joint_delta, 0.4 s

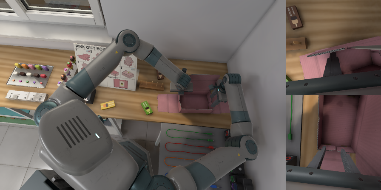R joints 70 35 -70 72 72 -94 -87, 716 -301 77, -2 -1 -100, 86 51 -2, 55. L joints 99 -2 -121 86 85 -57 121, 641 -98 86, 27 -3 -96, 47 -87 16, 0. Torso joints 731. Base. Camera 108 -161 1056, 35 24 -90, 57 -82 0

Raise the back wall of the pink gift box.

R488501501498496522500499 L507563527558617453436501 B500500500
